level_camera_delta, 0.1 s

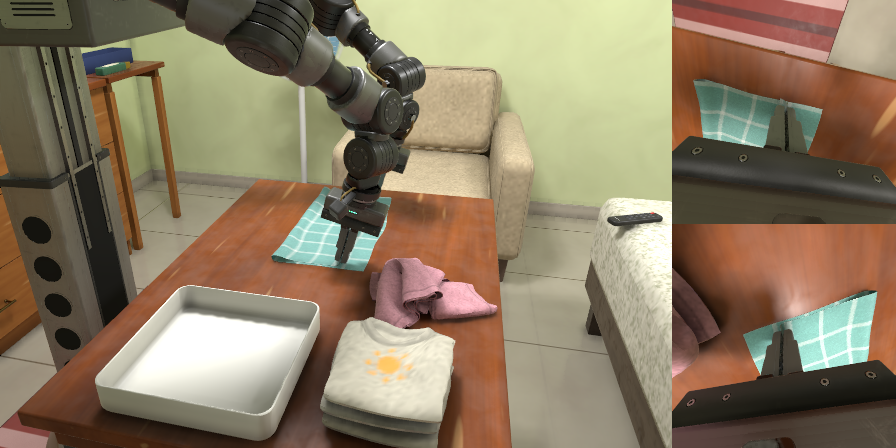R 11 489 872, -23 97 6, -94 -24 25, 2. L 92 488 1192, -23 97 6, 94 24 -25, 2. Camera 510, 0 44 90, 100 0 0

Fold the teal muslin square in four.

R502500500499499500540 L500501501500500501538
